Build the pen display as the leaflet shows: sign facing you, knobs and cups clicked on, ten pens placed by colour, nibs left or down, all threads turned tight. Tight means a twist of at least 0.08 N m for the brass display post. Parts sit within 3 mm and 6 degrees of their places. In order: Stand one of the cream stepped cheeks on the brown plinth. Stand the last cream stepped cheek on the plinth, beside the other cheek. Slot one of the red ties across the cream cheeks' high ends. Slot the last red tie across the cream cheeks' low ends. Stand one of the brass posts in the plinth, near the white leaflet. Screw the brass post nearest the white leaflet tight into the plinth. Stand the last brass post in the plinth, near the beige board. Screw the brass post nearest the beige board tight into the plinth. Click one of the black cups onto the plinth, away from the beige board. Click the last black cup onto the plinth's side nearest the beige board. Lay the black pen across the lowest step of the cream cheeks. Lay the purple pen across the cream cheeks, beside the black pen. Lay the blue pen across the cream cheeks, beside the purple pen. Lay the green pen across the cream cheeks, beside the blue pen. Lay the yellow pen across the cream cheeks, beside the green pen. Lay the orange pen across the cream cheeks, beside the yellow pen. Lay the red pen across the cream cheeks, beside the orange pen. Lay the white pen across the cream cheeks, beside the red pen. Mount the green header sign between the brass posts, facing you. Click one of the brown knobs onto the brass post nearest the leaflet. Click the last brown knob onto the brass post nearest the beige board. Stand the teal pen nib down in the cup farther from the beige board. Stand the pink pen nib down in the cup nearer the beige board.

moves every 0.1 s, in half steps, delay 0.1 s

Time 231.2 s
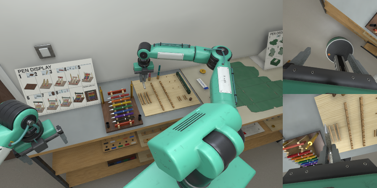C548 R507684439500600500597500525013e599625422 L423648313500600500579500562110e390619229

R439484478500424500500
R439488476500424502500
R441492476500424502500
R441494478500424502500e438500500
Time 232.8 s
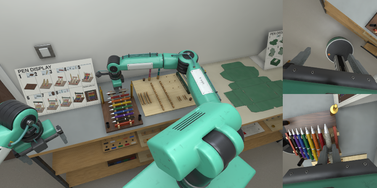C548 R469697425500600500471500596013e563633422 L423648312500600500579500562110e390619229

hold
hold
R504498500
R506498502
hold
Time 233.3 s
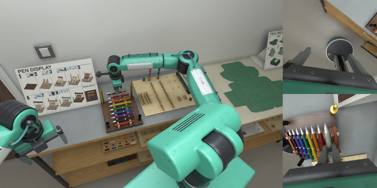C548 R469697426500600500471500596013e563633422 L423648312500600500579500562110e390619229

hold
R502500498
hold
hold
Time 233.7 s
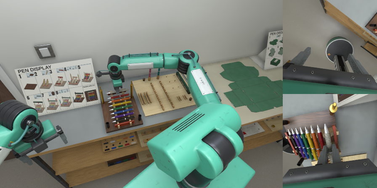C548 R470697426500600500471500596013e563633422 L423648312500600500579500562110e390619229

R502498500500502500500
R502500500
R502502498
R502504498
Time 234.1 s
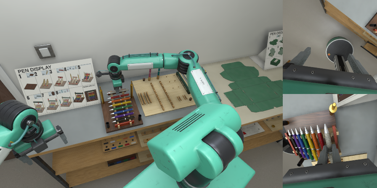C548 R470698426500600500472500596013e563633422 L423648312500600500579500562110e390619229

R502506500
R502510500
R502510500
R502506498
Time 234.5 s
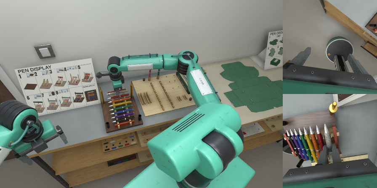C548 R470699426500600500472500596013e563634422 L423648312500600500579500562110e390619229

hold
R504500500
hold
hold
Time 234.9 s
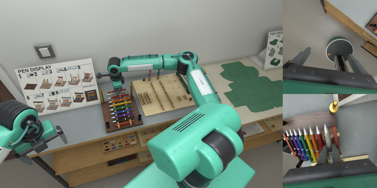C548 R470700426500600500472500596013e563634423 L423648312500600500579500562110e390619229

R502500500500500500510
R502500498500500500505
R502498498
R502476498
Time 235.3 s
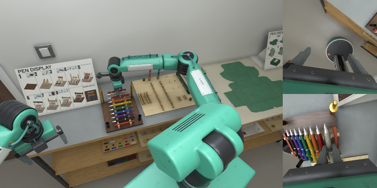C548 R470700426500600499472501596015e563634423 L423648312500600500579500562110e390619229

R506450500502502500500
R528428511502510500500
R555426522500520500514e548466502
R581440533500530500500e570474505
